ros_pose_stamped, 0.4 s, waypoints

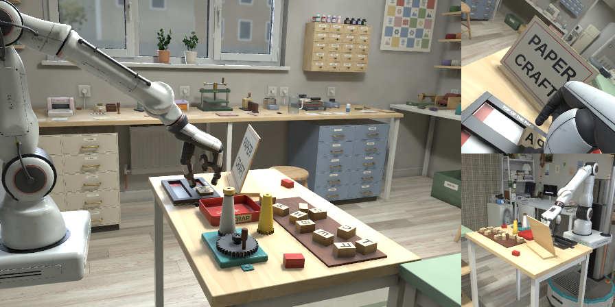R 527 107 53, 3 0 -100, 100 9 3, 28, tips 21 33 177, 21 101 178, 9 63 98, -14 58 87, -30 55 80. Camera 283 -1052 435, 26 93 -24, 96 -26 3
pose: {position: {x: 0.5270, y: 0.1073, z: 0.0531}, orientation: {x: 0.674, y: 0.739, z: 0.011, w: 0.013}}
gripper: {position: 0.0279}
thumb: {thumb_x: 0.0210, thumb_y: 0.0325, thumb_z: 0.1765}
index: {index_x: 0.0208, index_y: 0.1009, index_z: 0.1780}
middle: {middle_x: 0.0092, middle_y: 0.0626, middle_z: 0.0982}
ring: {ring_x: -0.0139, ring_y: 0.0579, ring_z: 0.0874}
little: {little_x: -0.0301, little_y: 0.0551, little_z: 0.0796}

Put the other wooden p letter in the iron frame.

pose: {position: {x: 0.5432, y: 0.0743, z: 0.0805}, orientation: {x: 0.674, y: 0.737, z: 0.038, w: -0.026}}
gripper: {position: 0.0345}
thumb: {thumb_x: 0.0210, thumb_y: 0.0276, thumb_z: 0.1766}
index: {index_x: 0.0208, index_y: 0.1047, index_z: 0.1780}
middle: {middle_x: 0.0092, middle_y: 0.0625, middle_z: 0.1033}
ring: {ring_x: -0.0138, ring_y: 0.0579, ring_z: 0.0926}
little: {little_x: -0.0297, little_y: 0.0553, little_z: 0.0842}
